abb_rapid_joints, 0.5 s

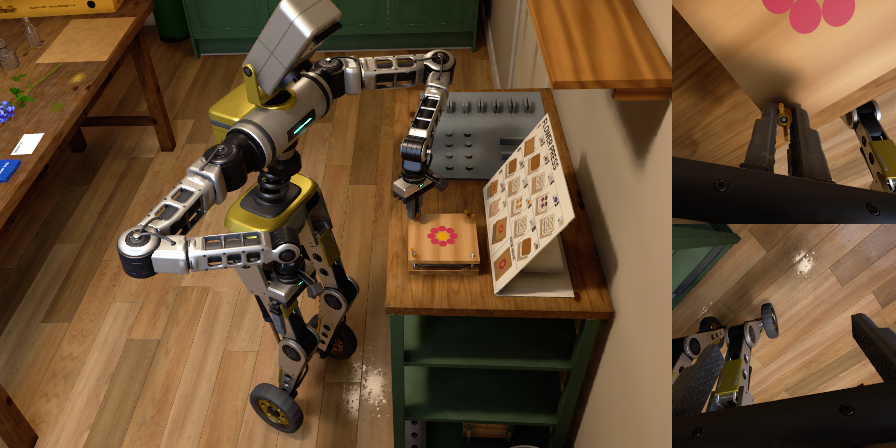R joints 90 89 -98 131 -95 84 -137, 300 -340 124, 0 0 -100, 0 -100 0, 110. L joints 89 42 -106 120 80 -76 61, 353 132 76, 0 -1 -100, -33 -94 0, 13. Torso joints 463. Base. Camera 970 -1070 1253, -44 60 -67, 84 53 -8
T_ROB_R: MoveAbsJ [89.9,88.8,-97.7,131.2,-95.1,84.2,-137.3], vmax, fine, tool0;
T_ROB_R: g_MoveTo 110.0;
T_ROB_L: MoveAbsJ [88.7,41.6,-105.5,120.5,80.5,-76.0,60.6], vmax, fine, tool0;
T_ROB_L: g_MoveTo 12.9;
Set_torso [462.8];
Set_base [0.0,0.0,0.0];

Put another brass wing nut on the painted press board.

T_ROB_R: MoveAbsJ [89.9,88.8,-97.7,131.2,-95.1,84.1,-137.3], vmax, fine, tool0;
T_ROB_L: MoveAbsJ [90.7,40.9,-108.3,120.5,81.0,-74.4,-4.0], vmax, fine, tool0;
T_ROB_L: g_MoveTo 0.0;
Set_base [-0.1,0.0,0.0];
